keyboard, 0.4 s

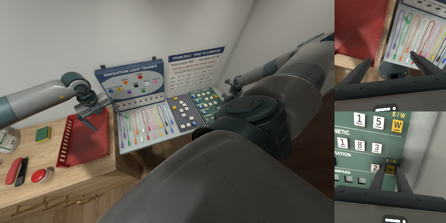R 469 721 568, 0 100 0, 95 0 31, 33. L -327 528 312, 0 100 0, 74 0 67, 128. Base. Camera 750, 0 81 58, 100 0 0

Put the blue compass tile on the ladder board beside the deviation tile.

R> r12 s1 x1
